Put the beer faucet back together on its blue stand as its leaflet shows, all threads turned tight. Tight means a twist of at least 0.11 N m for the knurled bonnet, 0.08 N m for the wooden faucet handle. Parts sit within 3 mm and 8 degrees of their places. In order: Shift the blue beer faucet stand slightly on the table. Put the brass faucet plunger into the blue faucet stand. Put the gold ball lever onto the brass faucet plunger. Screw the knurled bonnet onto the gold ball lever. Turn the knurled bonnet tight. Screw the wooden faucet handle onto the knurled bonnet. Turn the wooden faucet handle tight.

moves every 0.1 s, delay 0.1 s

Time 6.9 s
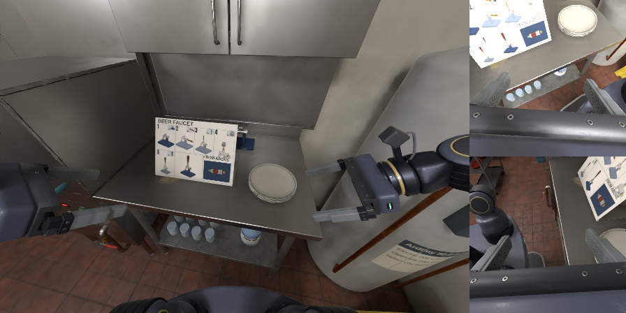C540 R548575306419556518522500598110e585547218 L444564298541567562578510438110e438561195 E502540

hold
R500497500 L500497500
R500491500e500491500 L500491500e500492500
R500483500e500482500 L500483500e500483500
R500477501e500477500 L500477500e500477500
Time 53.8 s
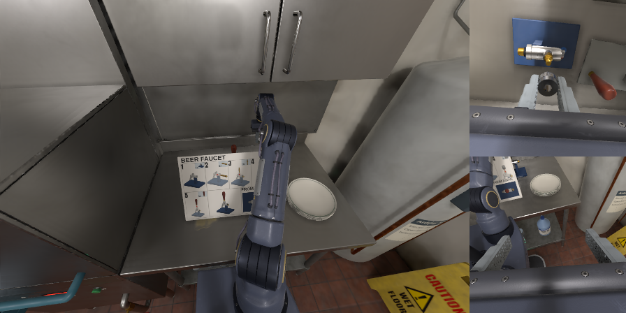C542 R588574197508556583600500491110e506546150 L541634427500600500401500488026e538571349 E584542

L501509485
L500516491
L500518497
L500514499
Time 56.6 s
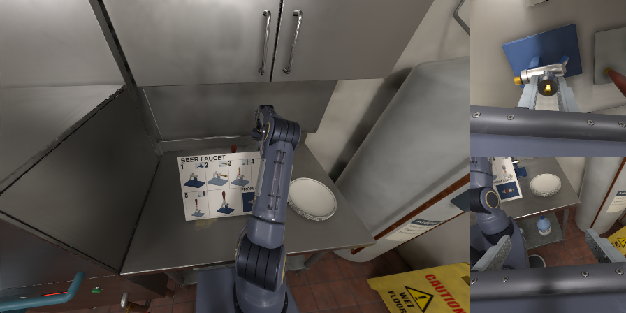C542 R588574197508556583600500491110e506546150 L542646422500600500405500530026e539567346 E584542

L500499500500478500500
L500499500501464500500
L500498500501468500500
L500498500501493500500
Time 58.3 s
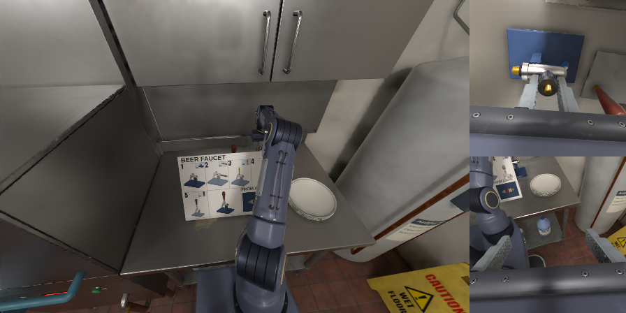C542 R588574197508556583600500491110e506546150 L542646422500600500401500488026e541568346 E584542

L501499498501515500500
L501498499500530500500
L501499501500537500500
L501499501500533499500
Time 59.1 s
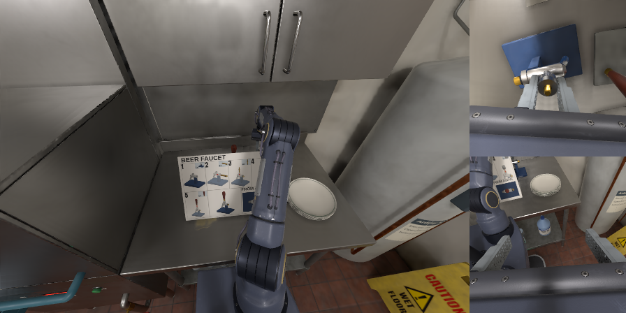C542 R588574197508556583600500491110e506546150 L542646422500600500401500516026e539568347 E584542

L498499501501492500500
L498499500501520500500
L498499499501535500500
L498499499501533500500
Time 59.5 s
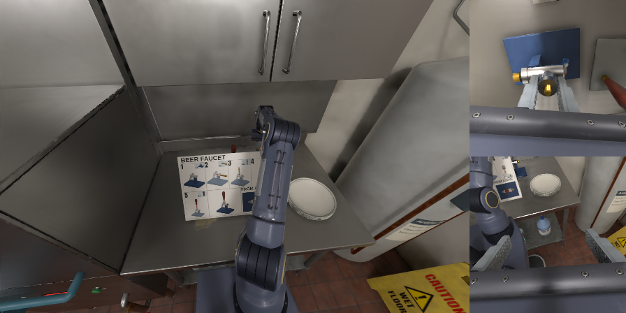C542 R588574197508556583600500491110e505546150 L541646422500600500402500518026e539568346 E584542

L499498498500506500500
L500498498500478500500
L501499498500464500500
L501499499500464500500
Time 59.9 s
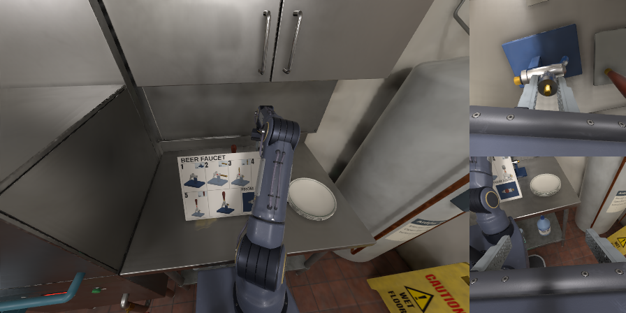C542 R588574197508556583600500491110e506546150 L542646422500600500401500516026e539567346 E584542

L500499500500477500500
L499498501
hold
hold
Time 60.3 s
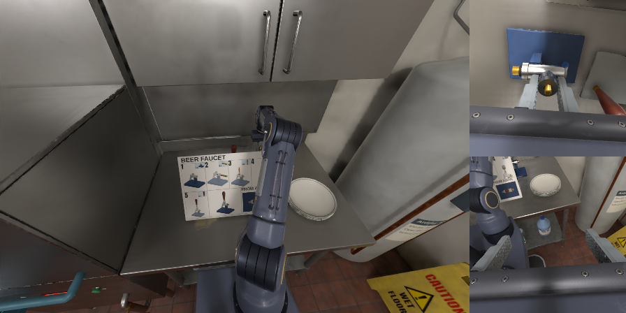C542 R588574197508556583600500491110e506546150 L542646422500600500401500488026e541568346 E584542

L499501499
L499503499501504500500
L499503499500523500500
L500501500500545500500
L500501500500556500500
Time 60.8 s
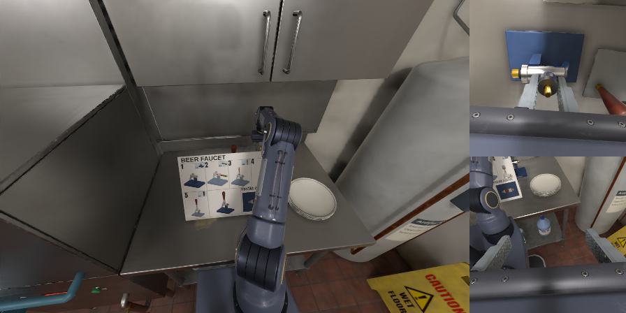C542 R588574197508556583600500491110e506546150 L542647422500600500400500501026e540568346 E584542

L500501500500557500500
L500501499500557500500
L500501499500558500500
L500501499500558500500
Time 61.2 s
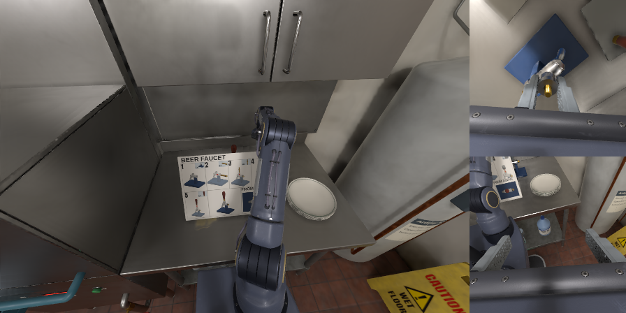C542 R588574197508556583600500491110e506546150 L542647422500600500432500574026e536567347 E584542

L499501499500557500500
L499501499500557500500
L499500499500558500500
L499500499500559500500
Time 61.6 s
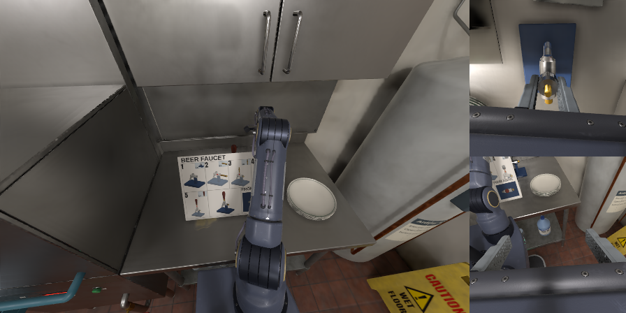C542 R588574197508556583600500491110e506546150 L542647422500600500509500600026e533567347 E584542

L499500499500559500500
L499500499500558500500
L499500499500553500500
L499498499500535500500
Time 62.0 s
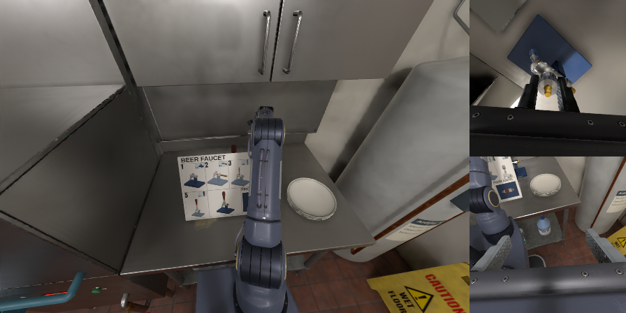C542 R588574197508556583600500491110e506546150 L542647422500600500580500559026e529567347 E584542

L499497499
L500496500500502500500
hold
hold
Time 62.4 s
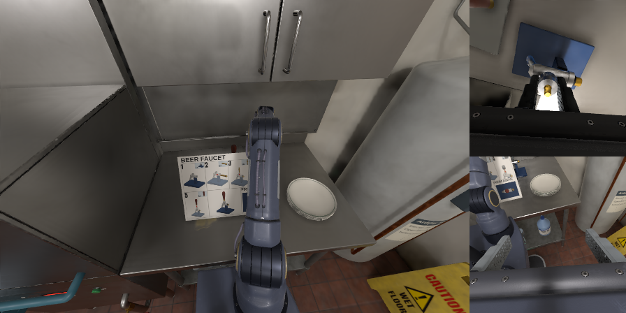C542 R588574197508556583600500491110e506546150 L542647421500600499595500532026e528567347 E584542

L499496500500500500510
hold
hold
hold
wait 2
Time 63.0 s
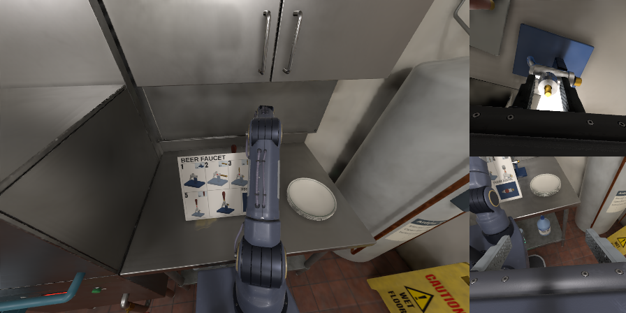C542 R588574197508556583600500491110e506546150 L541646422500600500595500532036e528567347 E584542

L501500498500496500500
L501500498500476500500
L500499499500455500500
L500499499500445500500
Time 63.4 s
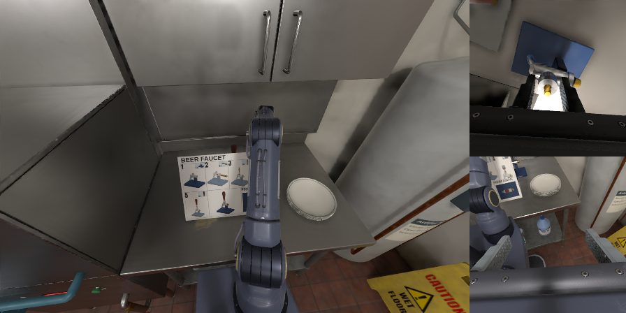C542 R588574197508556583600500491110e506546150 L542646422500600499589500545036e529567347 E584542

L499499499500443500500
L500499499500442500500
L500499500500442500500
L500499499500442500500
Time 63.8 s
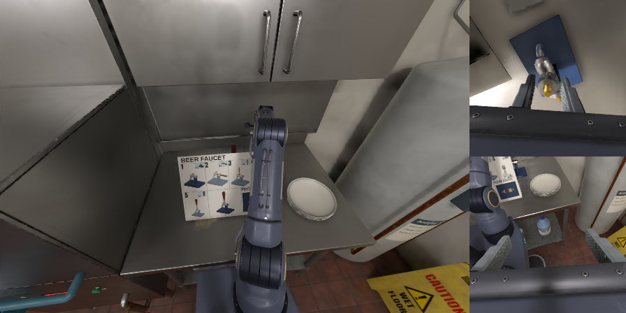C542 R588574197508556583600500491110e506546150 L542646422500600500529500596036e532567347 E584542

L499499499500443501500e512500498
L499499499500443501500
L500500499500442500500
L499500499500443500500
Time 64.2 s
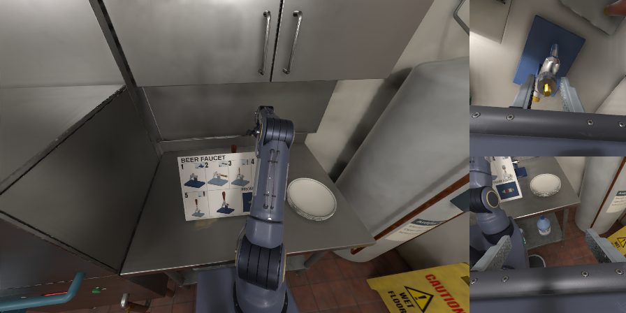C542 R588574197508556583600500491110e506546150 L542646422500600500447500585036e536567346 E584542

L499499499500443500500
L500499499500443500500
L500499499500443500500
L499499499500442500500
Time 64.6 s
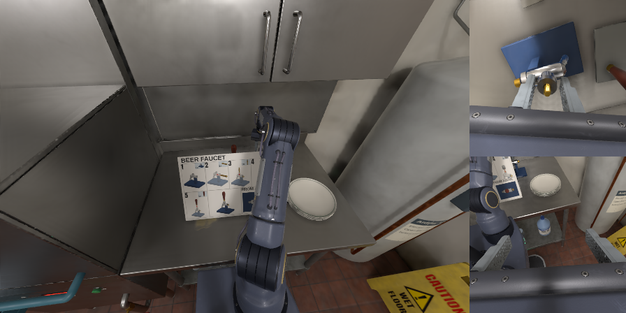C542 R588574197508556583600500491110e506546150 L542647422500600500402500519036e540568346 E584542

L499499499500442500500
L499500498500443500500
L500500499500442500500
L500499499500442500500
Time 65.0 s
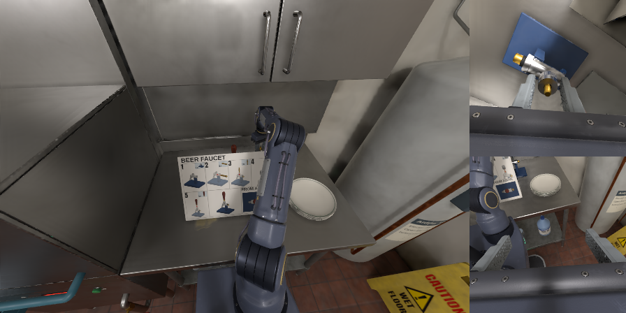C542 R588574197508556583600500491110e506546150 L541647422500600500420500440036e543569346 E584542

L500499499501443500500
L499499499501443500500
L499499499500443500500
L499499499500443500500
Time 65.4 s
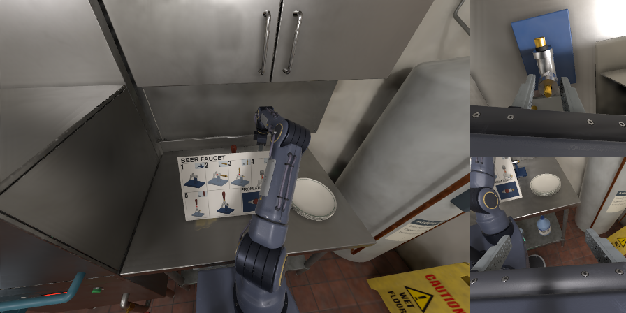C542 R588574197508556583600500491110e505546150 L541647422500600500492500400036e547570346 E584542

L500499499500443500500
L500499499500443500500
L500500499500446500464e511507500
L500500499500465500500
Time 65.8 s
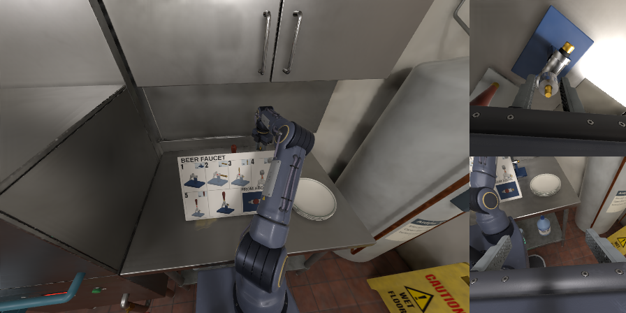C542 R588574197508556583600500491110e505546150 L541647422500600500568500427036e550572346 E584542

hold
L499498499501498500500
hold
L499498499500500500500
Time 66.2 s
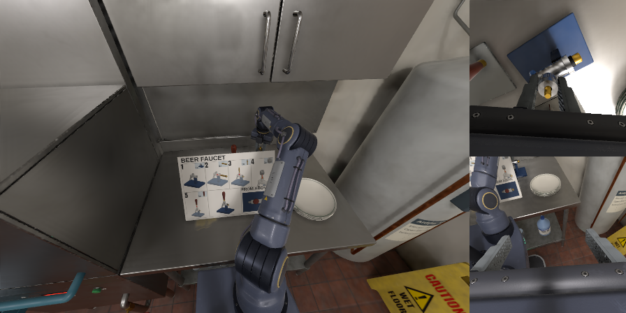C542 R588574197508556583600500491110e505546150 L542647422500600500588500452026e552573346 E584542

L499498499500504500500
L499499499500524500500
L499499499500546500500
L499499499500557500500
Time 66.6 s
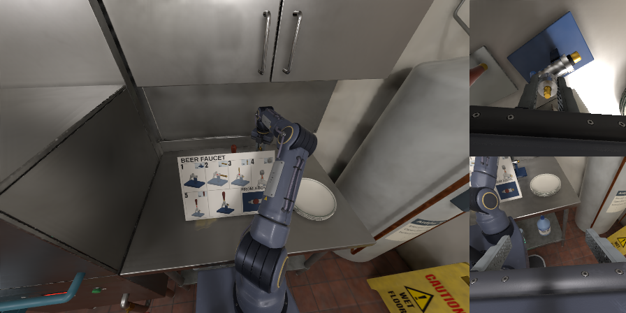C542 R588574197508556583600500491110e505546150 L542647422500600500580500440025e552573346 E584542

L499499499500560500500
L499499499500559500500
L499499499500558500500
L499499500500560500500
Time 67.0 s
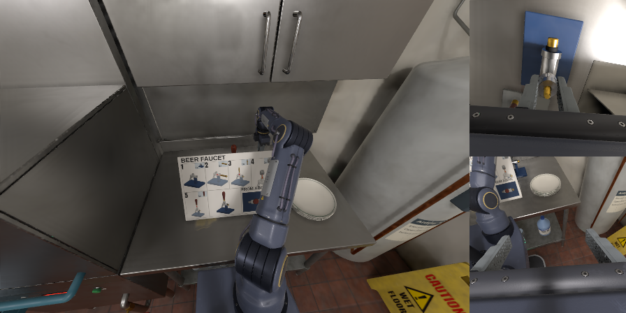C542 R588574197508556583600500491110e505546150 L542647422500600500508500400025e548571346 E584542

L499499500500561500500
L499499500500559500500
L499499500500560500500
L499499500500559500500
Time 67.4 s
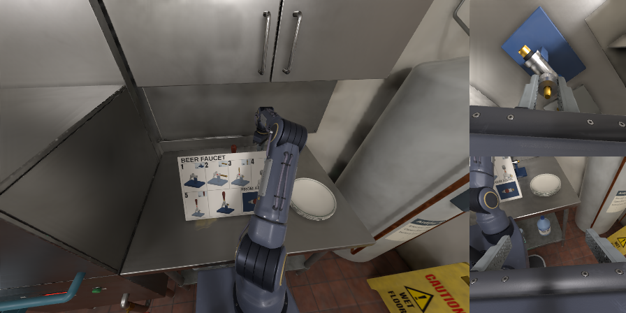C542 R588574197508556583600500491110e506546150 L542647422500600500429500429025e544569346 E584542

L499499500500560500500
L499499500500559500500
L499499500500559500500
L499499500500559500500
